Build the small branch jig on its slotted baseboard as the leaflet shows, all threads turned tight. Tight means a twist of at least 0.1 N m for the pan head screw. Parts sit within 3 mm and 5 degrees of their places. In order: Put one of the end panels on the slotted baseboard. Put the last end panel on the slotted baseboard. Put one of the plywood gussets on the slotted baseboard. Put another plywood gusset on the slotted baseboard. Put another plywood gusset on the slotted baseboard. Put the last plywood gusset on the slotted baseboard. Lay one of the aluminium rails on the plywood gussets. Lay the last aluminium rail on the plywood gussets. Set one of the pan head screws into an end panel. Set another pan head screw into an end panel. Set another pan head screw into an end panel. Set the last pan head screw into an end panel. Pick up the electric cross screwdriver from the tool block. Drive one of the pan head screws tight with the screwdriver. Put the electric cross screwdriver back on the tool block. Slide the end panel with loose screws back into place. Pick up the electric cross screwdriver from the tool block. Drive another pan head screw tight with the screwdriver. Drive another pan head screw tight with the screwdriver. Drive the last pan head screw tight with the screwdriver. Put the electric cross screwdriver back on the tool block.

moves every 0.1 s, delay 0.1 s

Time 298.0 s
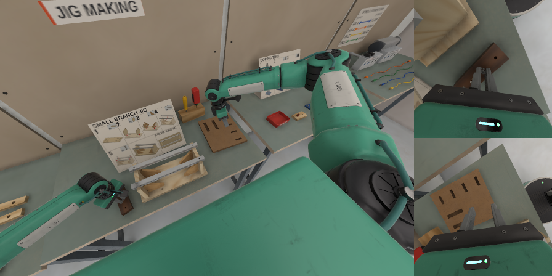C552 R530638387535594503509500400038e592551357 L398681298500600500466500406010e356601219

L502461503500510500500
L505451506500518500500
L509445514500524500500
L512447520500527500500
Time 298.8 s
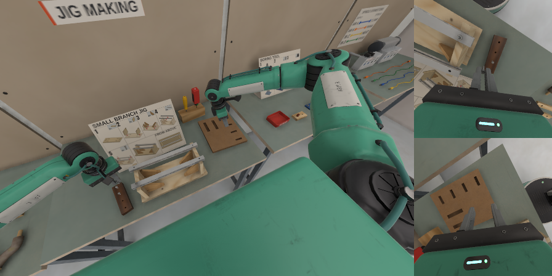C552 R530638387535594503509500400038e592551357 L405647311500600500423500437010e353589233

L523494538500515500500
L517508529501507500500
L509509515501502500500
L503503504
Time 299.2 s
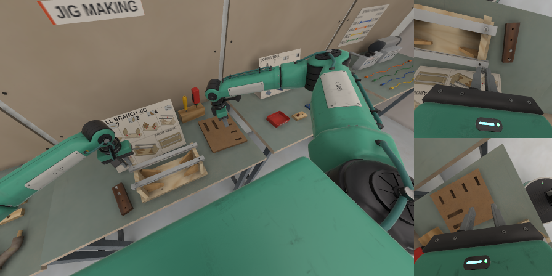C552 R529638387535594503509500400038e591551356 L414643327500600499410499457010e360589251

hold
hold
hold
hold
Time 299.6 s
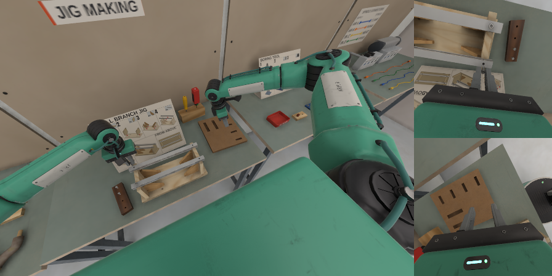C552 R530638387535594503509500400038e592551357 L415644328500600500410500457010e361590252

L501504498
L501508496
L501509496
L500507498
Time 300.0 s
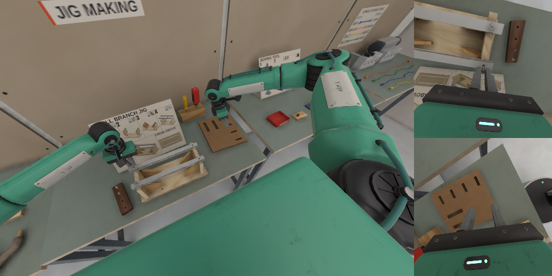C552 R530638387535594503509500400038e592551357 L415646328500600500410500457010e361591252

L500504499
hold
hold
hold
L500506499
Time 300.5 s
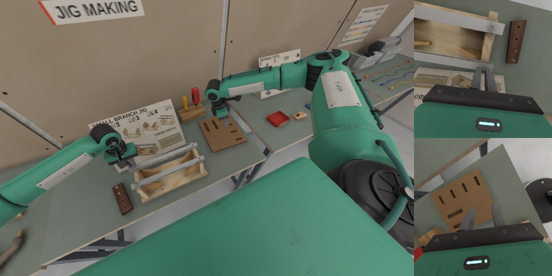C552 R530638387535594503509500400038e592551357 L415648328500600500410500457010e361592251

L500512499500500500516
L500510498
L500503499
hold
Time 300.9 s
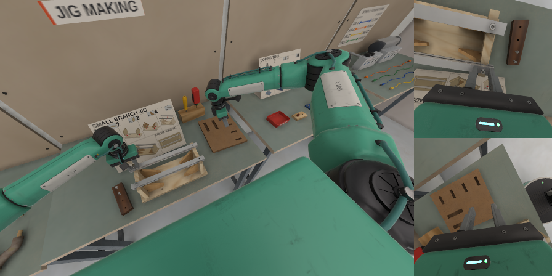C552 R530638387535594503509500400038e592551357 L415651328500600500410500457026e362593251

hold
hold
L494490485501501499500
L486484470502501497500
L474494460502501497500
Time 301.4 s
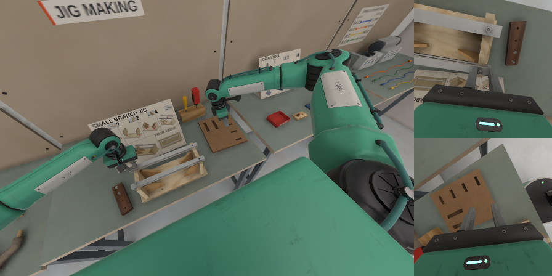C552 R529639387535594503509499400038e591551356 L413649324501600501409501458026e360592249

L465512458
L461529465500500500500
L463539475499499501500
L471544485498499502500
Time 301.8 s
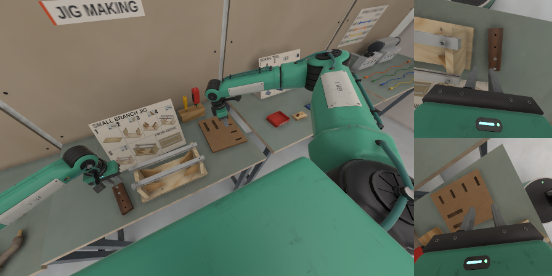C552 R530638387535594503509500400038e592551357 L399656309503600502409503458026e353590230

L481542491498499503500
L490534495
L496524498
L499512499
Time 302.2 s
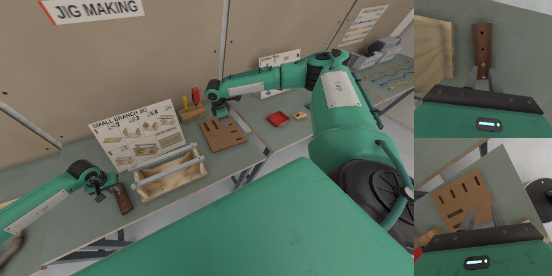C552 R530638387535594503509500400038e592551357 L392673306500600500410500457026e353593224

hold
hold
hold
L500507499
L500515500
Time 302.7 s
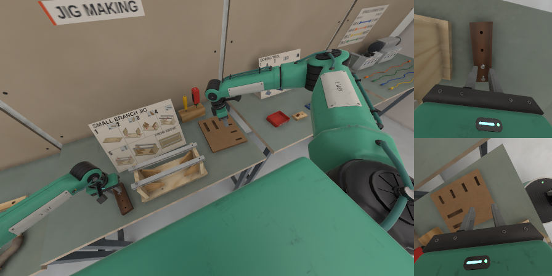C552 R530638387535594503509500400038e592551357 L392675306500600500410500457026e354595224

L501516500
L501512500
L500506499
hold
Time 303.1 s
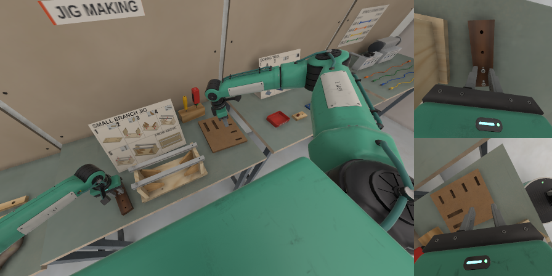C552 R530638387535594503509500400038e592551357 L392681306500600500410500457026e355597225

L500499499
L501499499500500500474
hold
hold
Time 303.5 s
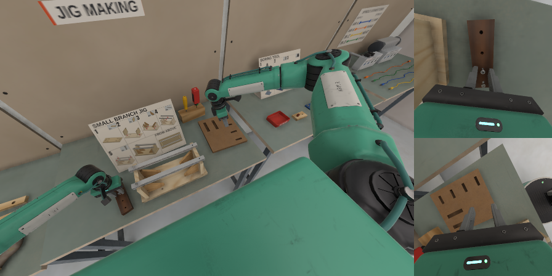C552 R530638387535594503509500400038e592551357 L392681306500600500410500457016e355597225

L500500500
hold
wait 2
L500489499
L501475499
